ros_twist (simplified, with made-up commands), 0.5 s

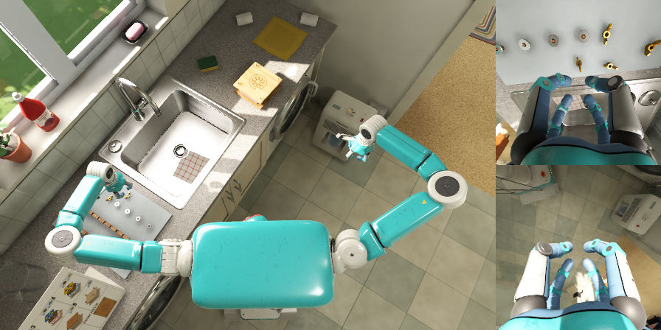R 418 -379 231, 0 0 -100, 50 -86 0, 26, tips 0 -20 123, 20 0 123, 0 20 123, -20 0 123. L 334 567 114, 1 1 -100, -7 100 1, 31, tips 0 23 123, 22 0 123, 0 -22 123, -22 0 123. Base. Camera -79 15 1438, 36 2 -93, -2 -100 -3

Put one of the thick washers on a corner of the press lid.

right_twist: {linear: {x: 0.000, y: 0.000, z: 0.000}, angular: {x: 0.00, y: 0.00, z: 0.00}}
right_gripper: {position: 0.027}
right_thumb: {thumb_x: 0.000, thumb_y: 0.000, thumb_z: 0.000}
right_index: {index_x: 0.000, index_y: 0.000, index_z: 0.000}
right_middle: {middle_x: 0.000, middle_y: 0.000, middle_z: 0.000}
right_ring: {ring_x: 0.000, ring_y: 0.000, ring_z: 0.000}
left_twist: {linear: {x: -0.085, y: 0.097, z: -0.048}, angular: {x: 0.00, y: 0.00, z: 0.00}}
left_gripper: {position: 0.031}
left_thumb: {thumb_x: 0.000, thumb_y: 0.000, thumb_z: 0.000}
left_index: {index_x: 0.000, index_y: 0.000, index_z: 0.000}
left_middle: {middle_x: 0.000, middle_y: 0.000, middle_z: 0.000}
left_ring: {ring_x: 0.000, ring_y: 0.000, ring_z: 0.000}
cmd_vel: {linear: {x: 0.000, y: 0.000}, angular: {z: 0.000}}
